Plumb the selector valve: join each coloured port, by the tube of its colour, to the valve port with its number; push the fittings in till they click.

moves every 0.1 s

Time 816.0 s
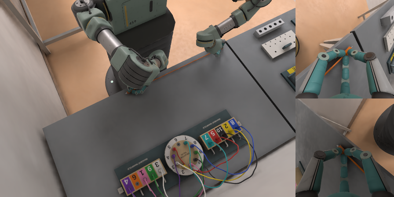C570 R483759357445579472570562536007t500484646i509502643m492502644e492660333 L604759419555579528570438536007t500517647i509499643m492499643e624678433

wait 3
R498499500 L499498501
R499492500 L498492500
R499483499500501499500 L496483498
R500467496500503497500 L491466492498497502500
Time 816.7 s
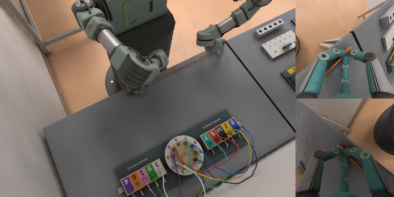C570 R483756357445579472570561536007t500484646i509502643m492502644e491659333 L604757419555579528570438536007t500517647i509499643m492499643e624677433

R501453491501506494500e467455493 L486452486496493503500
R500444484502510490500e447447488 L480443477493488505500
R498441477503514487500e430447485 L476441471490484507500
R496445471503517485500e421453486 L473444465489481509500
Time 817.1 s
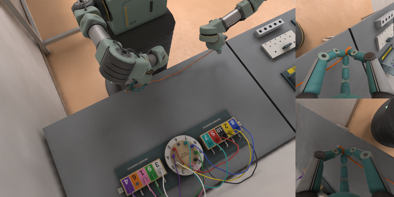C570 R484740352451585479580553529007t500484646i509502643m492502644e478644331 L598741412547584528568445549007t500517647i509499643m492499643e622663431

R496450468503518484500e418462488 L472449463488480510500
R496456467503518484500 L472455462488480510500
R495459465504518484500 L472459461487480510500
R495463464504519484500 L472462460487479510500e491479492
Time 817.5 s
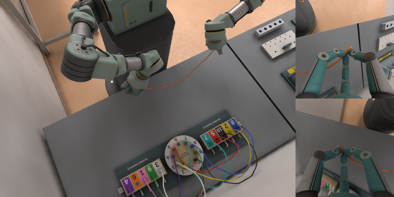C570 R483727342463593491592538514007t500484646i509502643m492502644e453633328 L589727400532591525560460569007t500517647i509499643m492499643e620651430

R494465463504519484500 L472464459487479510500
R494467462503519484500 L471466458487479510500
R494468460503518483500 L471468457487480509500
R495469459503518483500 L470469456487480510500
